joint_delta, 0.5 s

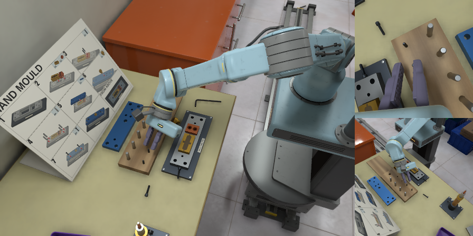R joints -67 59 -50 100 92 72 43, 530 435 802, 17 68 -71, 97 -25 0, 16. Torso joints 429. Camera 289 852 1520, 21 -58 -79, -95 -33 -1

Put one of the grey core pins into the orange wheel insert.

R500508500491507492514500
